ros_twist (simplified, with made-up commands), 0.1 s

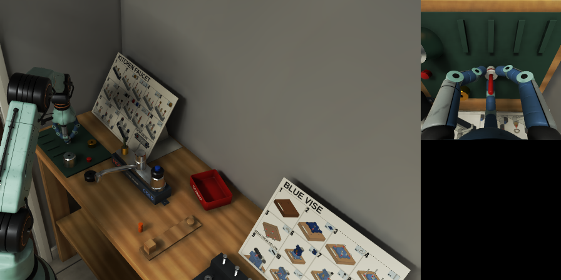R 373 420 38, 0 -1 -100, 52 85 -1, 21, tips 0 -18 147, 15 9 147, -17 10 147. Base. Camera -189 -810 1125, 59 50 -63, 71 -70 11

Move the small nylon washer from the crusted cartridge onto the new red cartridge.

twist: {linear: {x: 0.000, y: 0.000, z: 0.000}, angular: {x: 0.00, y: 0.00, z: 0.00}}
gripper: {position: 0.026}
thumb: {thumb_x: 0.000, thumb_y: -0.021, thumb_z: 0.001}
index: {index_x: 0.024, index_y: 0.011, index_z: 0.003}
middle: {middle_x: -0.024, middle_y: 0.010, middle_z: 0.003}
cmd_vel: {linear: {x: 0.000, y: 0.000}, angular: {z: 0.00}}
